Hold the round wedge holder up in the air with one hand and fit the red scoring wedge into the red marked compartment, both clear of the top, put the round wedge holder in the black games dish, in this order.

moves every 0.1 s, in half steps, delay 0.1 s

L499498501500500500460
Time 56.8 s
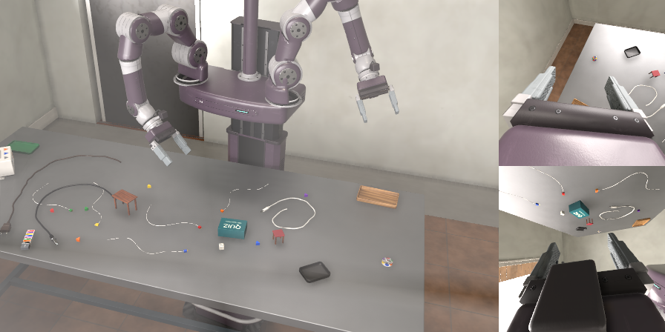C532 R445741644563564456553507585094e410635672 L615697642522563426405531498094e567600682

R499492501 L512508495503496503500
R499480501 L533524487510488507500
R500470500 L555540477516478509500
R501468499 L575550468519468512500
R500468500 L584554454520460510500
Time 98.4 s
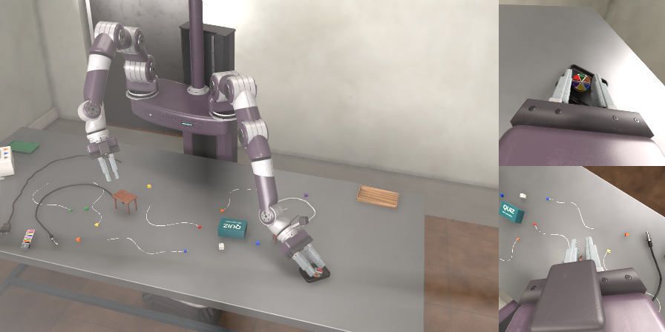C532 R395742609531586460412510454016e387646684 L561791559563547438430500429038e509710637

L478424521
L461418540
L450416549
L449424551
L457438545
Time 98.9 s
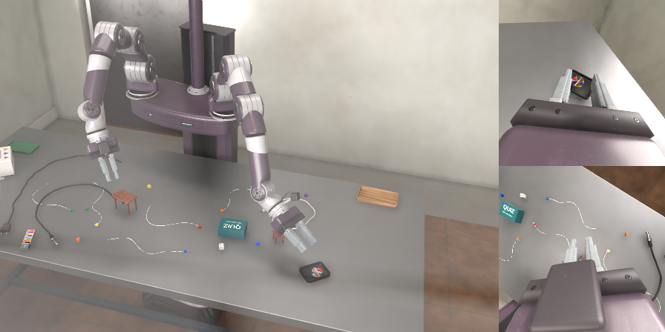C532 R395742610531586460412510454016e387646684 L553772568563547438430500429038e505689641

L469456534500500500500
L484474518
hold
hold
hold
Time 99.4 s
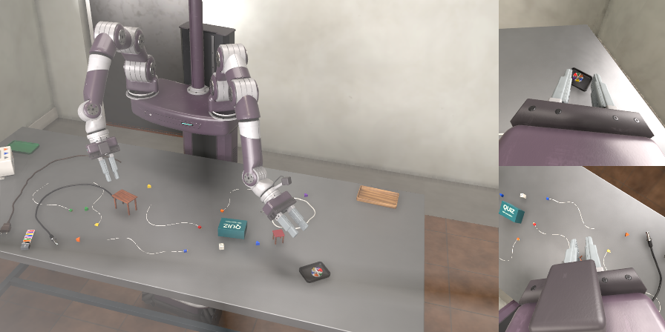C532 R395742609531586460412510454016e387646684 L547764573563547438430500429038e500678645

hold
hold
hold
hold
hold
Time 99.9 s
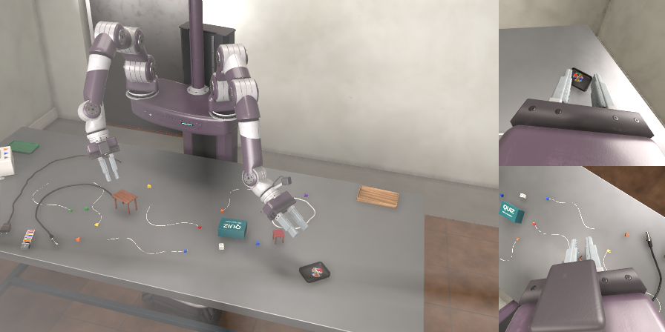C532 R395742610531586460412510454016e387646684 L547764573563547438430500429038e500678645

hold
hold
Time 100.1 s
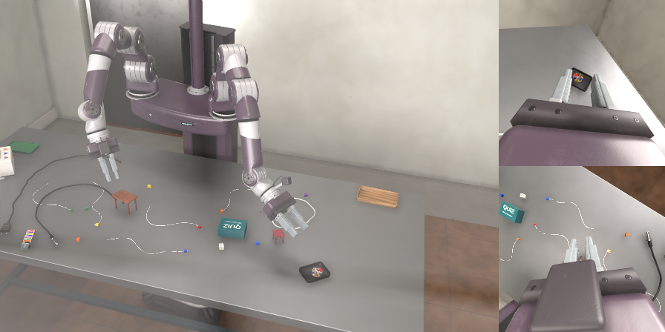C532 R395742609531586460412510454016e387646684 L547764573563547438430500429038e500678645

hold
hold
hold
hold
hold
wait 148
done
